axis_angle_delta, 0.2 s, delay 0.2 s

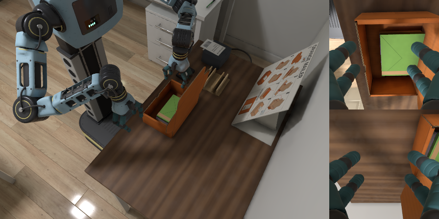R 446 -204 966, 26 2 -97, -8 100 0, 61, tips 19 -39 131, 19 38 131, -19 38 131, -19 -38 131. L 452 88 944, 2 -7 -100, 100 5 1, 70, tips 18 43 131, 19 -44 131, -19 -43 131, -19 42 131. Base. Camera 828 -501 1776, -32 43 -84, 79 62 1

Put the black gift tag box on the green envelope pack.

right position: 0.0 0.1 0.0; rotation: -0.97 -0.02 -0.24 0.1; gripper: 6.0; thumb: 0.0 0.0 0.0; index: 0.0 0.0 0.0; middle: 0.0 0.0 0.0; ring: 0.0 0.0 0.0
left position: -2.6 10.5 -3.0; rotation: -0.95 0.06 -0.31 12.9; thumb: 0.0 0.0 0.0; index: 0.0 0.0 0.0; middle: 0.0 0.0 -0.1; ring: 0.0 0.0 0.0
base: 0.0 0.0 0.0
